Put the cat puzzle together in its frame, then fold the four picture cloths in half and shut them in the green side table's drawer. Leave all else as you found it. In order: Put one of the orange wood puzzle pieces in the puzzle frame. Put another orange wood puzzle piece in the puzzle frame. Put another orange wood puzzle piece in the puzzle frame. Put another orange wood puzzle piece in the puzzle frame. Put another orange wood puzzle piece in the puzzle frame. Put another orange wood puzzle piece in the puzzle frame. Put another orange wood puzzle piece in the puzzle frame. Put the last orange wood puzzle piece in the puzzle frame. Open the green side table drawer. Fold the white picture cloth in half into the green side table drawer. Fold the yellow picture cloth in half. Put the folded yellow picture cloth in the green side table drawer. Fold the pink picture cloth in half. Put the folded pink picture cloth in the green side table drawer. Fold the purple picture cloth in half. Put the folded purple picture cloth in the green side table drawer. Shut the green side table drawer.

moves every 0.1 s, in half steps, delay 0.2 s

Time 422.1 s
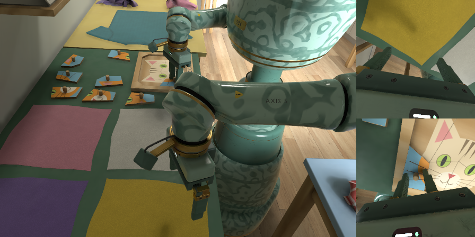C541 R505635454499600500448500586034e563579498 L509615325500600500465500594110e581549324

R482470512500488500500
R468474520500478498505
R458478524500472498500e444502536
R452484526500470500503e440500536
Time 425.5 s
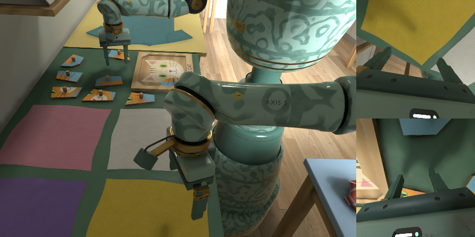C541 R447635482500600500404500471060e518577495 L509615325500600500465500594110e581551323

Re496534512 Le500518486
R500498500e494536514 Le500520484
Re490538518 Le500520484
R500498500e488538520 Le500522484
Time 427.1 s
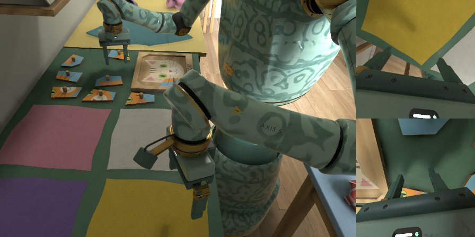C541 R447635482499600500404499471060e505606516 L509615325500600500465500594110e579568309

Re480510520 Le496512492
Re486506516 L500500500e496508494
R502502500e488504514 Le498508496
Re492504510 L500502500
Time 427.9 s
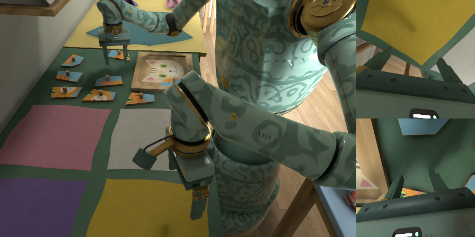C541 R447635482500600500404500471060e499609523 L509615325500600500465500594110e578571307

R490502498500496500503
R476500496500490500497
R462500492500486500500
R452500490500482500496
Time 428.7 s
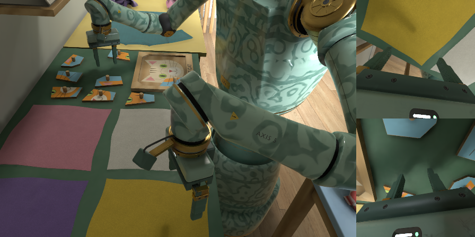C541 R434635479501600500410501456052e490605514 L509615325500600500465500594110e578571307

R448500494500482502500
R446500498500486502497
R448500502500488502500
R448500504500490502500
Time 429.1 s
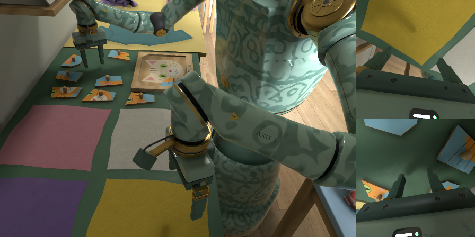C541 R423635477501600500417501444049e484602506 L509615325500600500465500594110e578571307

R450502508500490502500e474480458
R452502514500492502495e476480456
R458504526500496502500e480480468
R466506536e484480480
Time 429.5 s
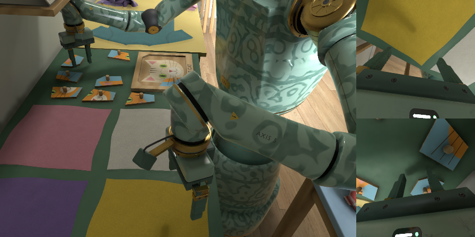C541 R411636479501600500422500437044e478596498 L509615325500600500465500594110e578571307

R474506532e486482490
R482502524e490486496
R492502514e494494500
R498500504502500500503e498500500
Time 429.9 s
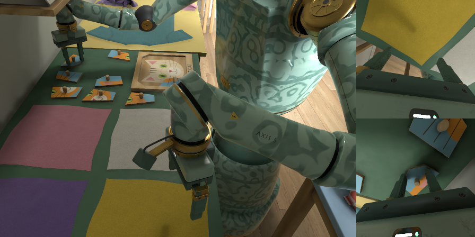C541 R404637485500600500423500436044e475592495 L509615325500600500465500594110e578571307

hold
R500500502500500500496
hold
hold
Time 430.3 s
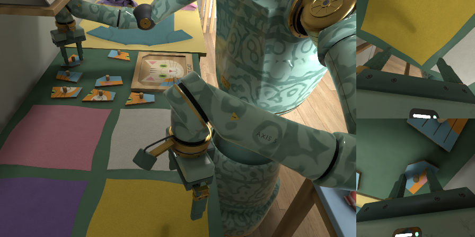C541 R403637486500600500423501436047e474592495 L509615325500600500465500594110e578571307

hold
R498500502500500500492
R496500502
R496500502500500502492
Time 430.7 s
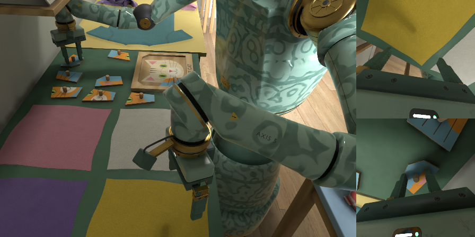C541 R403637486500600500423500436034e474592495 L509615325500600500465500594110e578571307

hold
R500500502500500500492
hold
R502500500500500500492
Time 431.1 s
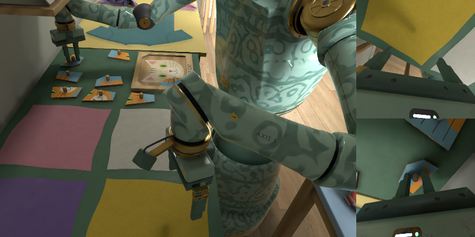C541 R402637486500600500423500436018e474591495 L509615325500600500465500594110e578571307

hold
R502500500500500500495
hold
R500500500500500500495
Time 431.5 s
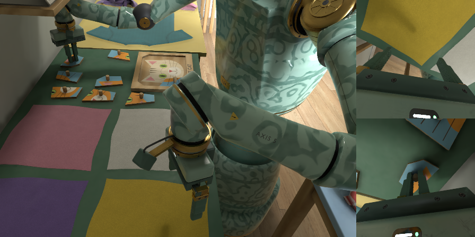C541 R403637486500600500423500436012e474592495 L509615325500600500465500594110e578571307

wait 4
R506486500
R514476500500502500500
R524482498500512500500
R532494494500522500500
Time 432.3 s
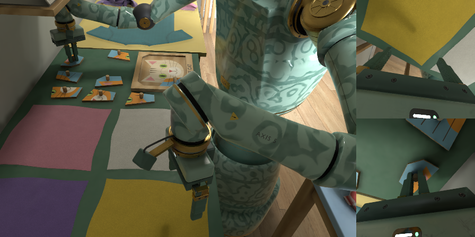C541 R404635486500600500422500437012e475593496 L509615325500600500465500594110e578571307

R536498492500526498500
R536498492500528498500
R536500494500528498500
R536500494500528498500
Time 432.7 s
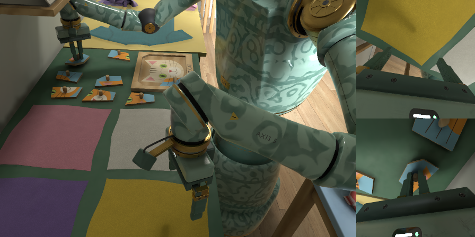C541 R410634485500600500413500450013e479599499 L509615325500600500465500594110e578571307

R534500492500528500500
R534500492500528500500
R536500492498528498500
R536498494498526498500
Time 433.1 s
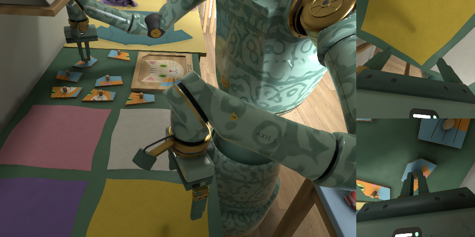C541 R419634483499600501404500473011e485604501 L509615325500600500465500594110e578571307

R536498494500526500500
R536498492500528500500
R538500494500528498500
R540500496500526498500
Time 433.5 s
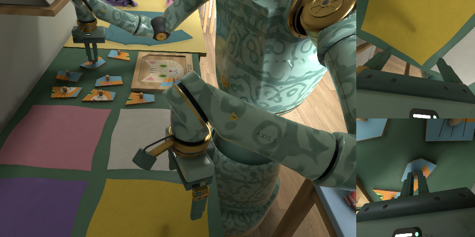C541 R427634481499600500400499493011e489607506 L509615325500600500465500594110e578571307

R542498496498526500500
R542498494498528500500
R542500494500528498500
R540500494500526498500
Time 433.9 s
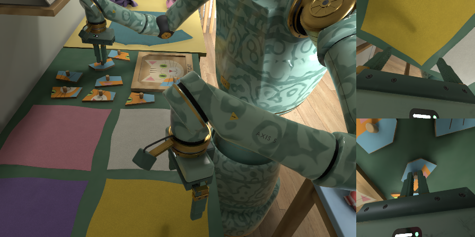C541 R435634480499600500401499512011e493608515 L509615325500600500465500594110e578571307

R532498496500522500500
R522498498500516500500
R512498498
hold
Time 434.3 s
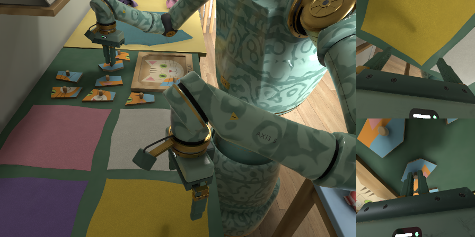C541 R443634479500600500405499530011e496608520 L509615325500600500465500594110e578571307

hold
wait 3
R500498502
hold
hold
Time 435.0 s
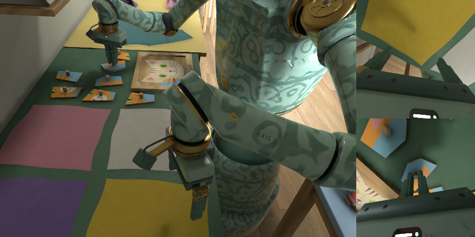C541 R444634479500600500405500531011e496607521 L509615325500600500465500594110e578571307

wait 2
R502500500 L500500500
R502502500e508496494 Le502496504
Re514492488 L502500500e504492506
Re516492484 Le504490508
Re516492482 L502502500e504492508
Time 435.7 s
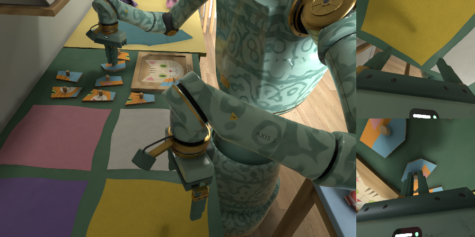C541 R444634479500600500405500531011e497606519 L509615325500600500465500594110e578570307

R500500500500500500500e520488480 Le504490510
Re522486476 Le504488512
R502500502e524484472 L502500502e504486512
Re526480470 Le504484514
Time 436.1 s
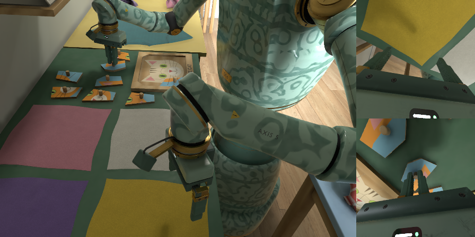C541 R444634479500600500405500531011e501604515 L509616325500600500465500594110e579568309

Re526476470 Le504482514
Re524474470 Le504482516
Re522472470 Le504482516
Re520470470 Le504482516
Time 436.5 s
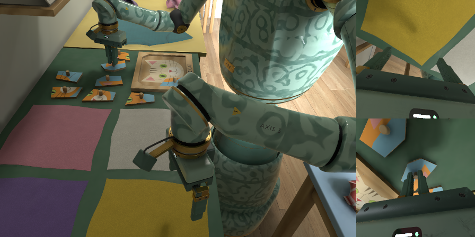C541 R444634480500600500405500531011e507599509 L509616325500600500465500594110e580564313

R502500500e520468472 Le504482516
R502500500500500500500e518466474 Le504480516
Re514464474 Le504480516
Re514462476 Le502478516
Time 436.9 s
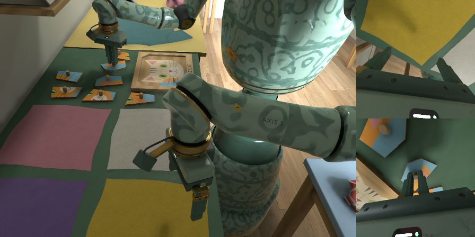C541 R444634479500600500405500531011e511591502 L509616325500600500465500594110e581560316

Re512460480 Le502478516
Re510458480 Le502478516
Re508458482 L502498502e502478518
Re506458484 Le500478516
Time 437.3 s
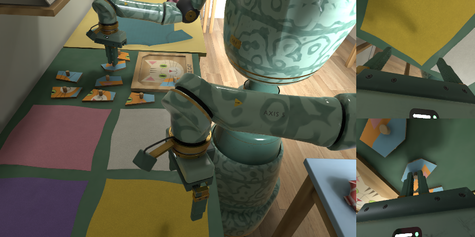C541 R444634479500600500405500531011e513582497 L509616325500600500465500594110e581555320

Re504464486 Le500480514
R502498500e502470490 L500498500e500484512
Re500476494 Le500486508
Re500480494 Le500488506
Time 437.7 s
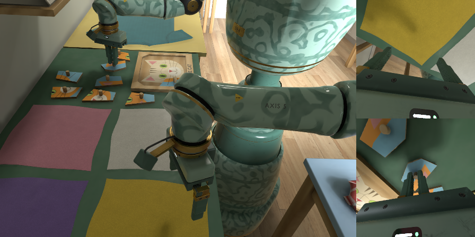C541 R444634479500600500405500532011e514574494 L509616325500600500465500594110e581551323

hold
Re500490498 Le500494502
hold
hold
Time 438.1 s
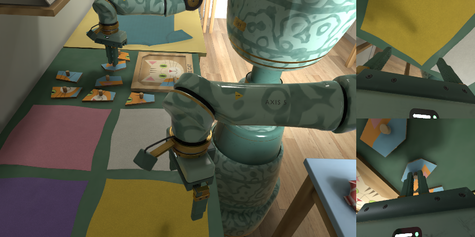C541 R444634479500600500405500532011e514571493 L509616325500600500465500594110e580549324

R500498500
hold
hold
R508494496500506500500
R520490492500512500500e522510488
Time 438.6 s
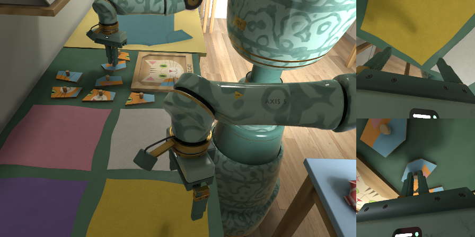C541 R444634479500600500405500532011e514571493 L509616325500600500465500594110e580549325

R530486488500520500500e534514478
R538484484500524500500e538514478
R542486480500524500500e540514484
R546490474500524500500
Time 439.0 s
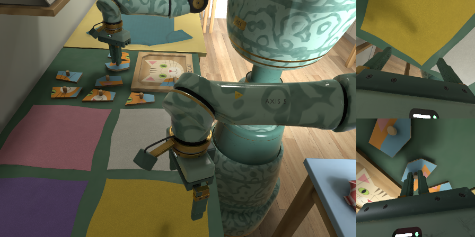C541 R450631477500600500410500544011e521574490 L509615325500600500465500594110e580549324

R548496466502522498500
R550498462502520498500
R550498460500520500500e542508484
R550498460500520500500e538508502
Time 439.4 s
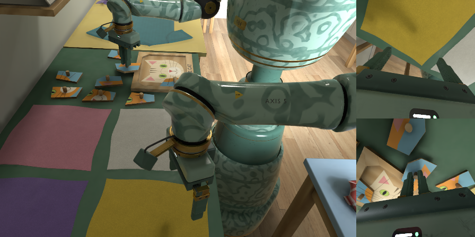C541 R460630470500600500419500559011e531576485 L509616325500600500465500594110e580549325

R550498460500520500500e532508514
R550500462500518500500e528508518
R550506462498514498500e528508514
R548512464498510498500e528506510
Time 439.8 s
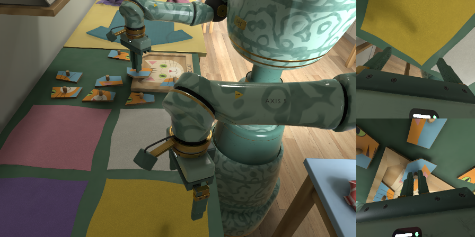C541 R471629461499600501429499571011e539578487 L509615325500600500465500594110e580549325

R538512472e520504510
R530512480e516502506
R516508490
hold
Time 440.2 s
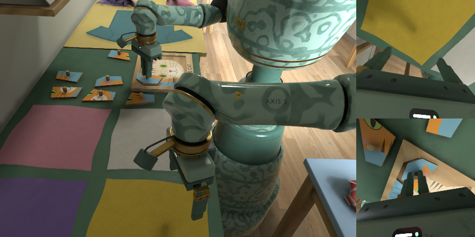C541 R481631454500600500433499574012e544579489 L509615325500600500465500594110e580549324

hold
R502502500
R502500500
R500500500500504500500
R498498500500508500500e496500506
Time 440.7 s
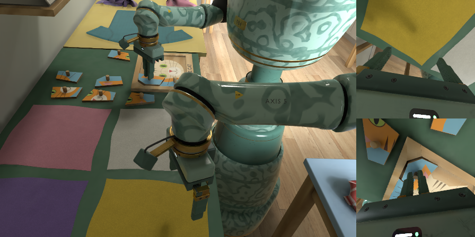C541 R481632454500600500433500574012e544579489 L509616325500600500465500594110e580549324

R500498500500510500500e496500506
R500498500500510500500
hold
hold
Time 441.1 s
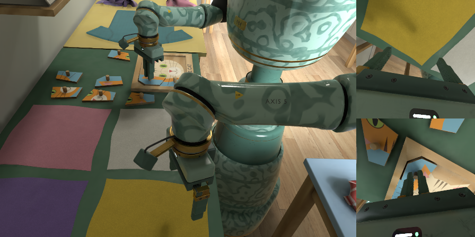C541 R481631454500600500438500578012e544579489 L509615325500600500465500594110e580549324

hold
R498500500
R498500498
R498500498
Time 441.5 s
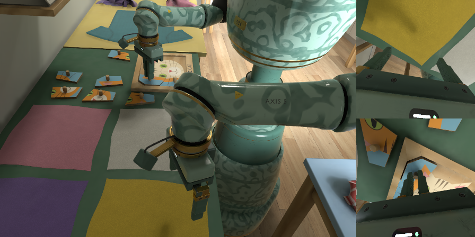C541 R481631454500600500438500579012e544579488 L509615325500600500465500594110e580549324

hold
R500500498
R500500498
R500500500
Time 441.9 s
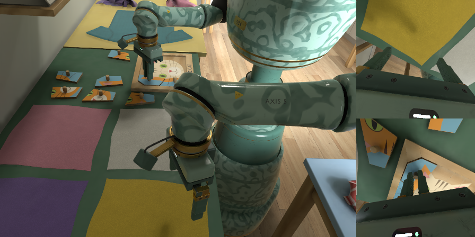C541 R480632453500600500438500579011e543579488 L509615325500600500465500594110e580549324

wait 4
R502500500
hold
hold
hold
R500500500
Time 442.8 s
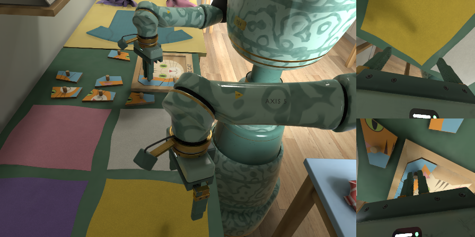C541 R480632453500600500438500579011e544579488 L509615325500600500465500594110e580549324

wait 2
R498498500
hold
R500500500
hold
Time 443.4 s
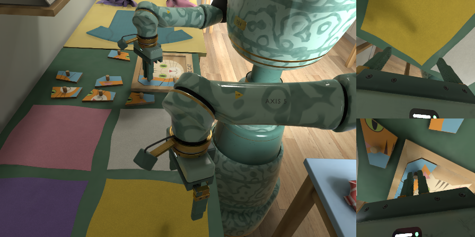C541 R480632453500600500438500579011e543579488 L509615325500600500465500594110e580549324

hold
R500498500500500500523
hold
hold
hold
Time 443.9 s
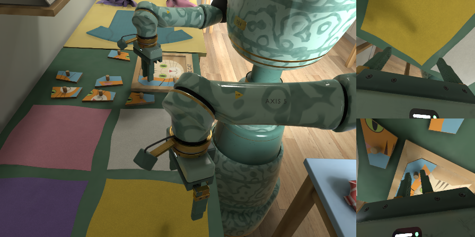C541 R480632453500600500438500579034e543579488 L509615325500600500465500594110e580549324

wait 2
R502488500500500502503
R498476498500502502506
R476482494500506500500
R454494488500510500500e454490482
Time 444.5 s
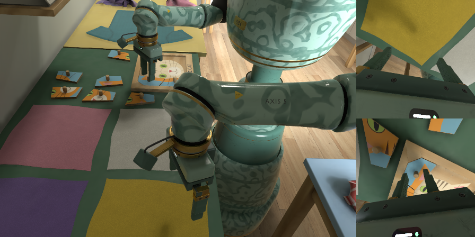C541 R479629453499600500439500580040e543579488 L509615325500600500465500594110e580549324

R444500484500510500500e450488476
R442502484500512500504e450484470
R446500482498512500500e452482470
R444500482498512502500e452480472
